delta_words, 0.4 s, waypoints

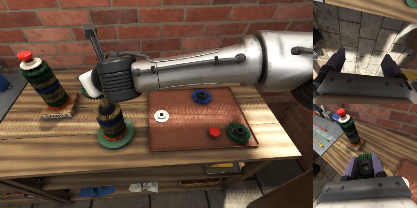R -171 277 328, -60 50 62, 71 0 70, 37. L -409 235 67, 0 100 0, 100 0 6, 94. Camera 581, 0 77 64, 100 0 0

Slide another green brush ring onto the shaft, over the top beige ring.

R down 30 close 37 L right 0
